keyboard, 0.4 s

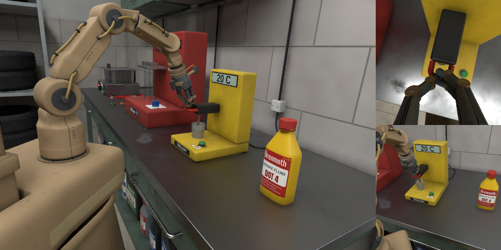R 8 184 886, 30 91 30, 70 1 -71, 0, tips 0 -3 121, 10 2 122, -10 1 121. Camera 1244, 1 29 96, 100 -4 0

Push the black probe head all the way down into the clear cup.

> a23 r44 s12 z98 thumb 0 -66 6 index 0 62 5 middle 0 61 5
